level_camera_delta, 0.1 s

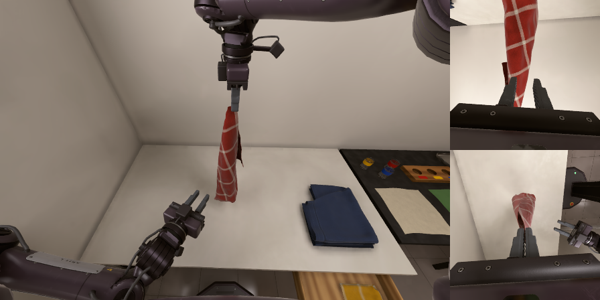R 29 244 411, 0 100 0, 0 0 -100, 2. L -80 501 266, 40 24 89, -91 0 41, 28. Base. Head 0 46. Camera 1646, 0 72 70, 100 0 0

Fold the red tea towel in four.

R500500500500500500502 L500500500 B500500500 E500501
